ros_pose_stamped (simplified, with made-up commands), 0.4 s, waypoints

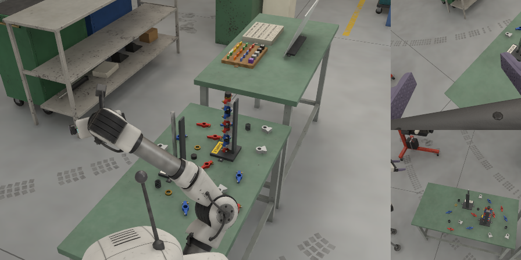R 671 42 699, 85 16 -50, 18 -98 0, 110. Base. Camera -334 -6 1354, 79 -18 -58, -24 -97 -2
pose: {position: {x: 0.6715, y: 0.0420, z: 0.6988}, orientation: {x: -0.862, y: -0.080, z: -0.499, w: 0.046}}
gripper: {position: 0.1100}
base: {forward: 0.0000, left: 0.0000, turn_left: 0.000}

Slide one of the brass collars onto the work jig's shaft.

pose: {position: {x: 0.6716, y: 0.0418, z: 0.6987}, orientation: {x: -0.862, y: -0.080, z: -0.499, w: 0.046}}
base: {forward: 0.0060, left: 0.0816, turn_left: -0.106}
